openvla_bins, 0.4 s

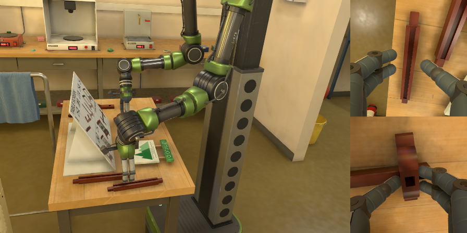R -252 -14 1506, -12 85 52, -31 -52 79, 22, tips 0 -18 145, 12 21 147, -12 21 147. L -172 203 1044, -6 91 42, -33 -41 85, 33, tips 0 25 145, 12 -24 147, -12 -25 147. Base. Camera 721, 8 -89 -45

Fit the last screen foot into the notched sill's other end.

131 118 114 128 128 128 76 128 121 128 128 133 128 128 133 128 128 128 128 128 128 128 67 128 128 128 128 128 128 128 128 128 128 128 128
